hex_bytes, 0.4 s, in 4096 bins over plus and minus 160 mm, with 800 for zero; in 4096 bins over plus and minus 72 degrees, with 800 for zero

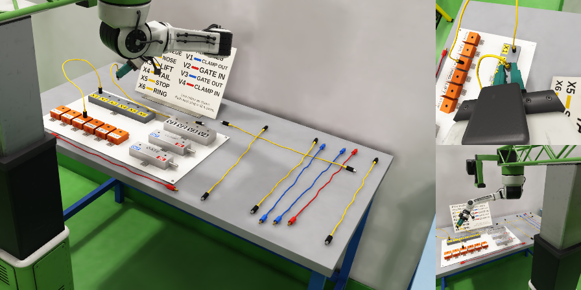R -325 812 1812, -70 70 8, 11 0 99, 15. Base. Camera 1813, 4 53 85, 100 -8 0

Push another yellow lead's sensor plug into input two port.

76B7FFB207F77FB803FFF800800800
